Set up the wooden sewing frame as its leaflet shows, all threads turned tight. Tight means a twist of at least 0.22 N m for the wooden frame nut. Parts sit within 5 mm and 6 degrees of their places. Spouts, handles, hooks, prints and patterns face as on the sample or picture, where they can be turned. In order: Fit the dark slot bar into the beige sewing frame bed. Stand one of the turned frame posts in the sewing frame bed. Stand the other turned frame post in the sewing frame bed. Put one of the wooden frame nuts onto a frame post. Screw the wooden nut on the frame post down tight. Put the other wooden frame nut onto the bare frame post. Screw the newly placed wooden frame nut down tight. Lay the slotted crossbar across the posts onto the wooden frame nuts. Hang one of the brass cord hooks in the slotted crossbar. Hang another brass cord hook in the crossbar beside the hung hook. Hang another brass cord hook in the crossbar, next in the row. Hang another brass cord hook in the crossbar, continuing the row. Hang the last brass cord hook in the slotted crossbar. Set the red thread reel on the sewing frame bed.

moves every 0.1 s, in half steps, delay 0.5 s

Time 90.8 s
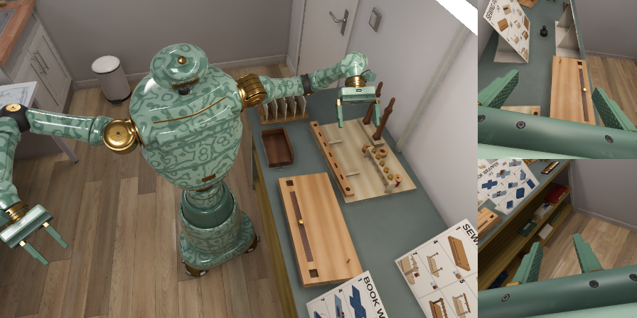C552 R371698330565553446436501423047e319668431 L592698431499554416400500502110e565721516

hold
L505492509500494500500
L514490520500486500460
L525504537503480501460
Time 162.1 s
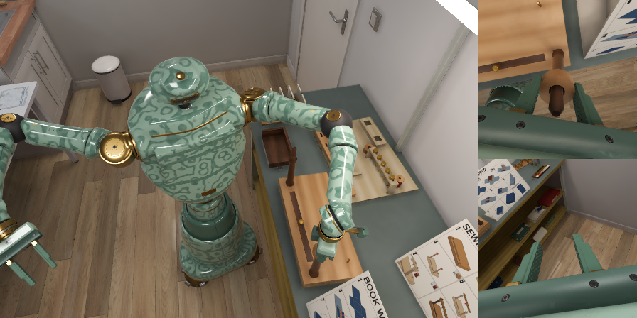C552 R371698316564553445434501425047e321667418 L553737344499600500452499412046e565672415

L498504501496600501500e507506506
L498504501496600500500
L500504500496602500500e506506504
L500504500497600499500
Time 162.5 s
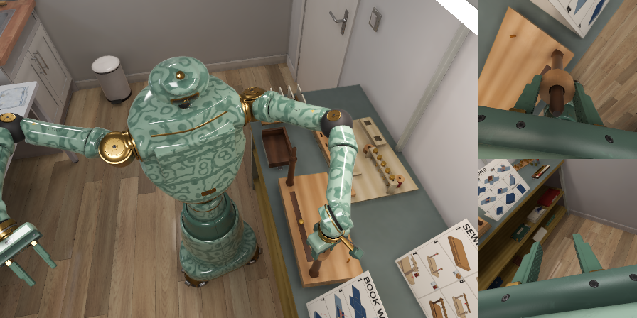C552 R370698316564553445434501425047e321667418 L553737343500600498404499471046e565672415

L500504500497600499500e504504505
L500504500497600499500
L502504499496600500500e506506504
L501504497495602498500
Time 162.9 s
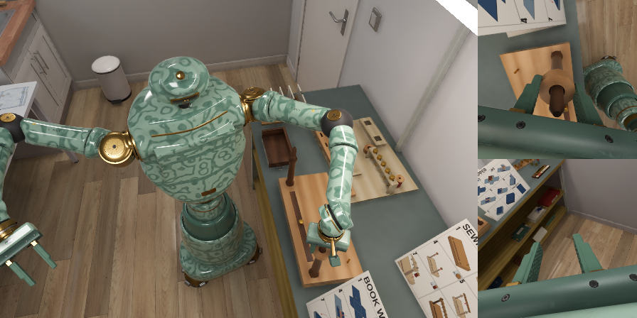C552 R370698316564553445434501425047e321667418 L552738343499600498416500554046e566672415

L499504498495602498500e507508506
L499504498495600498500
L500504496495600498500
L500504496494602500500e506506504
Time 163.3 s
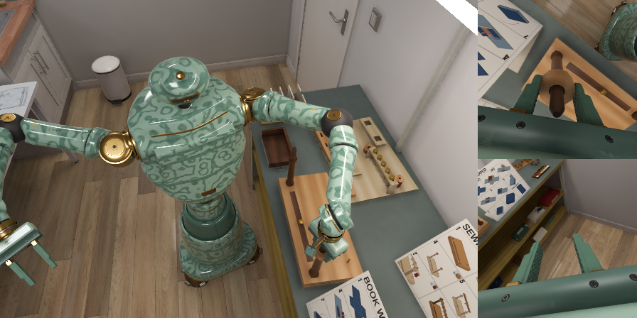C552 R370698316564553445434501425047e321667418 L552738344498600498468501595046e566672415

L500504496494578500500
L499502496494536502500
L499502496494510502500
hold
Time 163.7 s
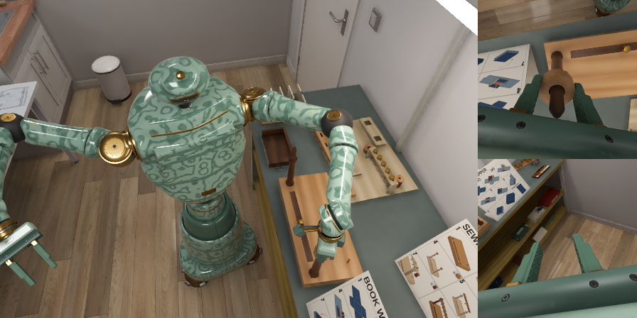C552 R371698316564553445434501425047e321667418 L553738344499600499543501590046e565672415

hold
L499502498495500504526
hold
hold
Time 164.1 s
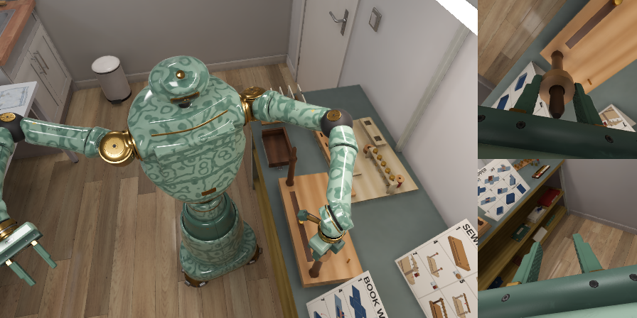C552 R371698316564553445434501425047e321667418 L553738344499600499578501562046e565672415

hold
L500500500498478501500
L500500500501438502500
L500500500501412504500
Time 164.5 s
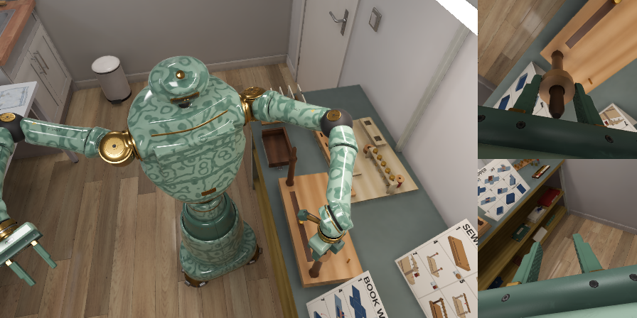C552 R370698316564553445434501425047e321667418 L553738343498600498578503562072e566672415

L500498500501404504500e502506499
L500498500501402504500
L501500502501402504500
L498498501501404504500
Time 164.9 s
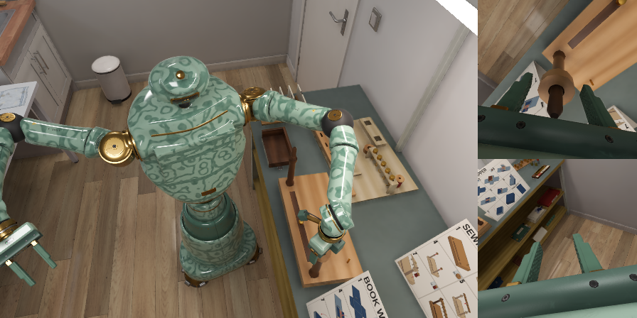C552 R371698316564553445434501425047e321667418 L553739343498600497563504578072e566672415

L498500501501404504500
L500500500501402504500
L503500501501402504500e502504499
L501498502501404504500
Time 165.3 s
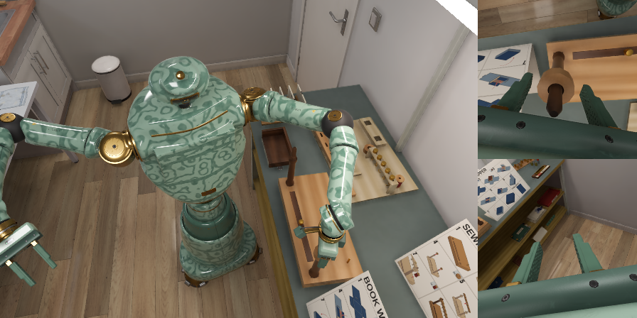C552 R371698316564553445434501425047e321667418 L553739343498600497502503600072e566673415

L500498500501404504500
L500498500501402502500
L500500500501402502500
L500500500501426504500e503508503
